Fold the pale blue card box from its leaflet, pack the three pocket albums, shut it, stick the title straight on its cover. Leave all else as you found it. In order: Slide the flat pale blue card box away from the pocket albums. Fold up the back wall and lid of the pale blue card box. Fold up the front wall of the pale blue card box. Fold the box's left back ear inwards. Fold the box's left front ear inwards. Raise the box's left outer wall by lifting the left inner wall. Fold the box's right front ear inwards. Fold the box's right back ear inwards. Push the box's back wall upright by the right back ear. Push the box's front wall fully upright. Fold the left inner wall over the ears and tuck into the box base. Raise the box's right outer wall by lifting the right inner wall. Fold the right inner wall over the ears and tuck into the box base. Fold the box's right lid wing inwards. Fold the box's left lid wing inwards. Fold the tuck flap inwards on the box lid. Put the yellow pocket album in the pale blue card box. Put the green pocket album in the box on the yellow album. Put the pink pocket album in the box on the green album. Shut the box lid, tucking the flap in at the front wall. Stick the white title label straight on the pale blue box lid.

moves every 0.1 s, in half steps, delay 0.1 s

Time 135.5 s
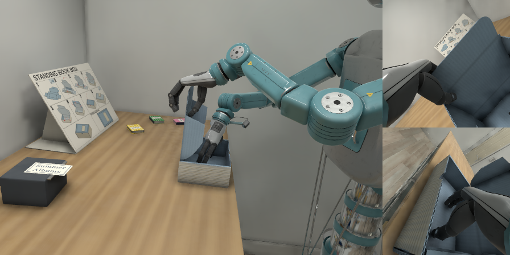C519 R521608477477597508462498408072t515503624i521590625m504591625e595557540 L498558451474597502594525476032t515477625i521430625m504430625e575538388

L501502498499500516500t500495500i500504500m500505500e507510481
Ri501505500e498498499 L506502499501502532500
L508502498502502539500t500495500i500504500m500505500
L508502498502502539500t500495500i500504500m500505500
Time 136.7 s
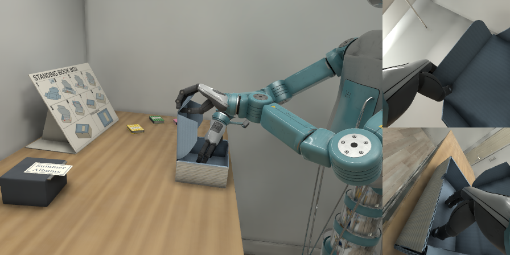C519 R521608477478597508461499408073t514504624i521594625m504591625e594556541 L496557451417556505553581476000t517456620i520442624m504443623e588557380

Ri502499500 L476508497503500544500t499496499i500506498m500500499e513522527
Rt502499500i502498500 L473512497502500542500t498500500i500502499m500498500e502512530
Ri502497500 L472516499502500542500t497503501i501500500m500498501e491500537
Rt503499500i502496501 L473520497502500542500t497505502i501499500m500497501
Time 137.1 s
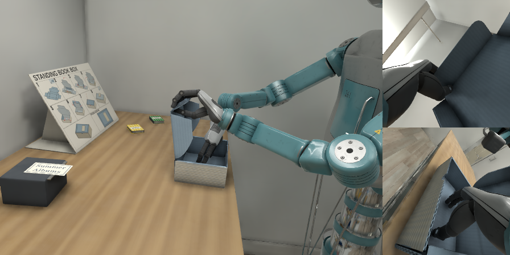C519 R521608477478597509461499408074t514504624i521595624m504591625e594556540 L492558451405529507527594478000t518457621i520441624m504442623e590561385

Rt503499500i502495501 L485526498501500532500t497508502i500499500
L498534496501500517500t497509503i500499500m500498501
Rt503499500i501494501 L500528496
Ri501494501 L498520496499498502500t500504502i500505499m500502500
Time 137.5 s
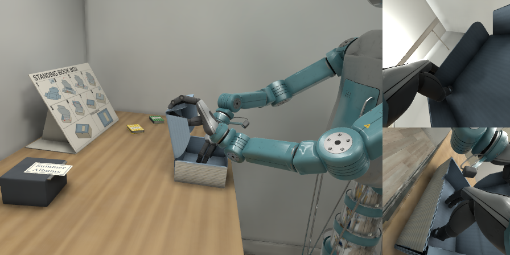C519 R521608477477597508461499408074t514503624i521594625m504591625e594556540 L490561451401510508509597479008t516459621i521434625m504437626e588560393

Ri501493501 Lt500499500i500511498m500506498
Rt504499501i501492501 Lt501495498i499513496m500507497
Li499513496
Ri501492501 L497510498498500496500t500498500i500512497
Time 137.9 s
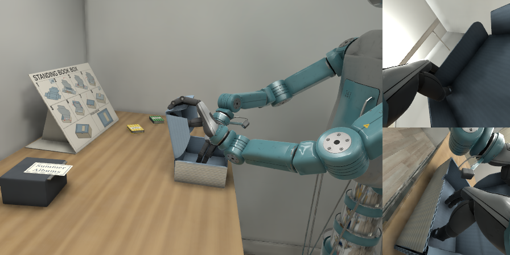C519 R521608477477597508462498408074t514503624i521593625m504591625e594556540 L490561451401509507507598479005t516456620i521434625m504437625e588560394

Ri501492501 L497498498499498487500t499506502i500506498m500501499
Rt505499500i501492501 L499482497498498477500t499518504i500497500m500493500
Ri501492501 L507480497498498470500t499524503i500490500m500488500
Rt505500500i501492501 L512482496498500466500t499524503i500488501m500488501
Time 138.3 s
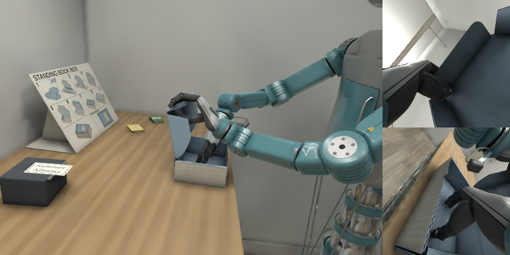C519 R521608477477597508462498408074t514502624i521592625m504591625e594556540 L491559451402520506518596478014t516463622i521435625m504434625e589561390

Ri501491501 L514488497498500466500t499520501i501490500
R505522508502500497500 L514490497498500466500t500510500i500494500
L513494499498500466500t500501500
L514492500498500466500t500497500i500499500
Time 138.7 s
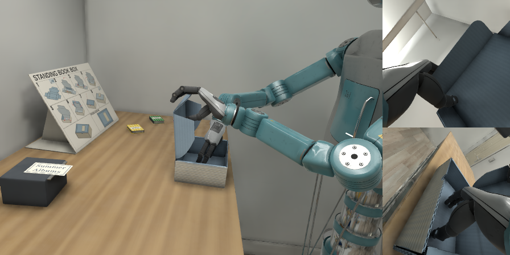C519 R521608477477597507462498407074t514502624i521591626m504591625e594556540 L494557451410544506542588477046t515485624i521422625m504425626e592563385

Rt505501500i501491500 L520490498498500466500i500502500e480472476
L527484495498500470500i500503500
Rt506501500 L530478486498500480500
Ri500492500 L531476473
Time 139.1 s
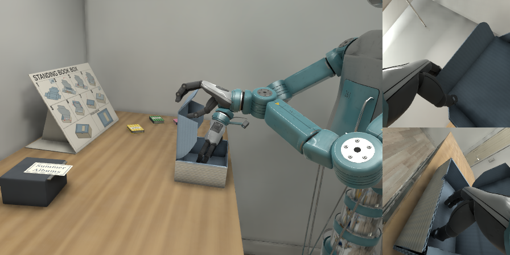C519 R521608477477597507462498407073t514502624i522590625m504591625e594556540 L500555450422563505560576475043t515482624i521424625m504425626e589558380

Rt506502501 L518482445
L502494421
Ri500494501 L494502420
L496502436499502497500e519480443
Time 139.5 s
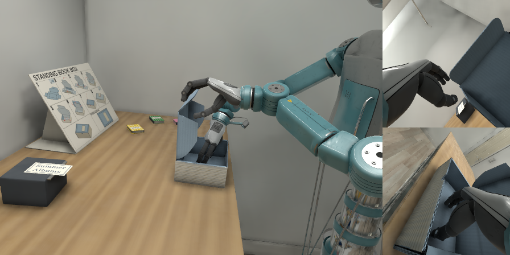C519 R521608477477597507462498407072t515502624i521588625m504591625e594556540 L503551437423564505561575475042t515482624i521424625m504425626e592556369

L507498459500504488500e507468452
Ri500496500 L519494477501506477500
L527492487499508471500
R503520507i500497500 L528494489499508468500
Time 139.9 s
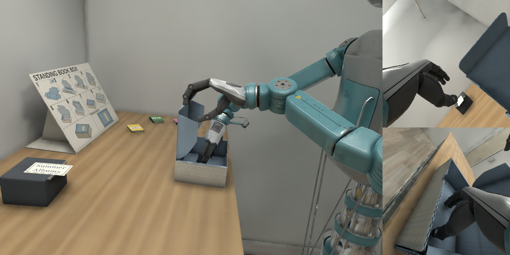C519 R521608477477597507462498407072t515503625i521588626m504591625e594556540 L506551429431572508568568473042t515482624i521424625m504425626e594550359

R503498507 L529494488498508466500
R503472507i500497500 L529494488498510466500
R508438503499508497500t502501500i500498501 L531492489499510468500
R518416502498514496500t497500499i500503500 L532492487500510469500
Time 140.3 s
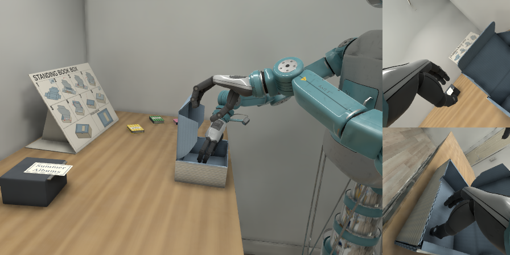C519 R522604478479597508462499408070t520504625i521586626m504591625e594555542 L513550426451586510580550467042t515482624i521424625m504425626e593541353

R529418511496520495500t495499499i500504499 L532494487500508469500
R536428518494526494500i500504499 L528496489499508471500
R538448526491530492500 L518498495500506481500
R539462532488532493500 L506498499
